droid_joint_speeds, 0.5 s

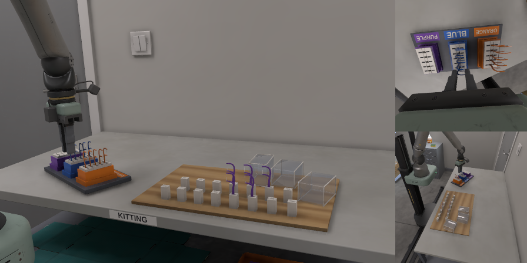R joints 0 18 16 124 -9 40 47, 429 93 90, -1 -2 -100, -42 -91 2, 19. Torso joints 520. Base. Camera -343 -639 359, 88 41 -23, 41 -91 -5

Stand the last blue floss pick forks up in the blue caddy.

[0.00, 0.01, 0.00, 0.00, 0.00, -0.01, 0.00, 0.74, 0.000, 0.000, 0.000, 0.000]
